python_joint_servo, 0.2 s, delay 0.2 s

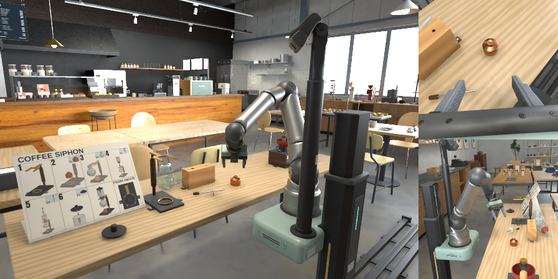R joints 40 36 109 140 -63 91 145, 317 123 155, 44 -43 -79, -69 -72 1, 78. Torso joints 377. Base. Camera -537 963 525, 76 -62 -21, -63 -78 1
arm.servo_j([0.698, 0.626, 1.908, 2.436, -1.094, 1.593, 2.524])
arm.gripper.move(0.078)
torso.move(0.377)
base.move(0.000, 0.000, 0.000)

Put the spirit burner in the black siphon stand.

arm.servo_j([0.704, 0.655, 1.588, 2.425, -1.284, 1.530, 2.599])
